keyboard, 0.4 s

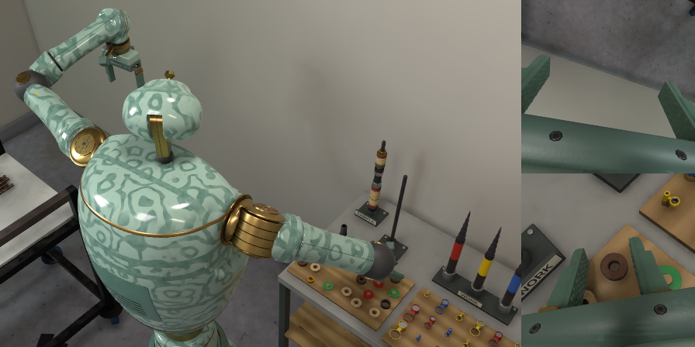R 394 1478 1106, 75 64 17, 23 -1 -97, 42. L -425 1058 1504, 0 100 0, -84 0 54, 110. Base. Camera 1536, -1 69 72, 100 1 0

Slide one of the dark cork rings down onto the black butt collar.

R> f16
